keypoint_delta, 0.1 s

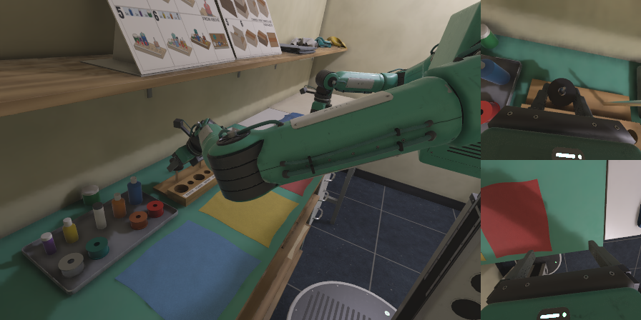R 369 384 1067, 0 100 0, 50 0 87, 110. L -176 467 782, -56 76 32, 50 0 86, 46. Base. Camera 546, 5 48 88, 99 -10 0

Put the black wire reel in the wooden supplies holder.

R500500500500500500500500500 L500506500497500490507500508 B500500500
